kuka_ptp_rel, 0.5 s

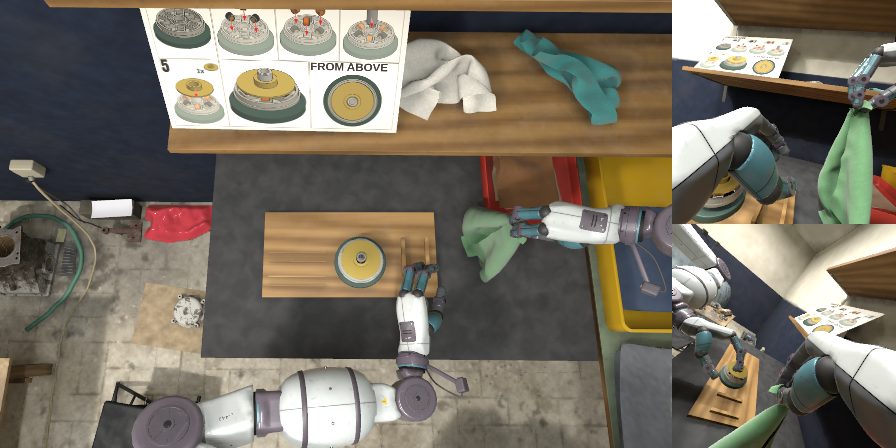R joints 141 31 -124 94 -3 30 95, 749 68 313, 10 39 -92, 3 92 39, 0, tips 21 50 152, 30 68 154, 6 67 153. L joints 79 65 -88 138 -27 -79 142, 641 196 172, 76 -35 -55, -63 -61 -48, 38, tips 21 -29 153, 30 -87 155, 6 -87 155. Torso joints 451. Base. Camera 458 383 1209, 25 5 -97, 19 -98 0

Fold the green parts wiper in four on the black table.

R: PTP_REL {A1 2.73, A2 2.52, A3 0.52, A4 -0.65, A5 2.56, A6 5.63, A7 4.27}
L: PTP_REL {A1 -3.19, A2 -0.74, A3 -0.24, A4 0.76, A5 -5.36, A6 -0.50, A7 4.77}
